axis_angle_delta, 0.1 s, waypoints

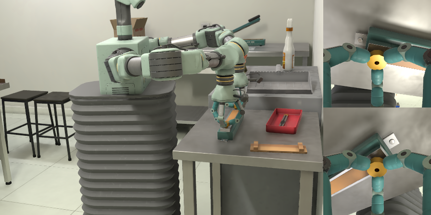R 427 -302 49, 0 0 -100, -98 -21 0, 21, tips 0 -19 132, 16 8 132, -15 10 132. L 480 -67 49, 0 0 -100, 51 -86 0, 21, tips 0 18 131, 16 -10 132, -16 -9 132. Base. Camera 377 -1649 483, -12 96 -26, 99 11 -5

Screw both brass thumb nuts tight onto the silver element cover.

right position: 0.0 0.0 0.1; rotation: 0.00 0.00 -1.00 43.8; gripper: 0.6; thumb: 0.0 1.8 -1.3; index: -2.5 -1.2 -2.2; middle: 2.3 -1.4 -2.2
left position: 0.0 0.0 0.1; rotation: 0.00 0.00 -1.00 43.7; gripper: 0.6; thumb: 0.0 -1.8 -1.3; index: -2.4 1.4 -2.2; middle: 2.4 1.4 -2.2
base: 0.0 0.0 0.0
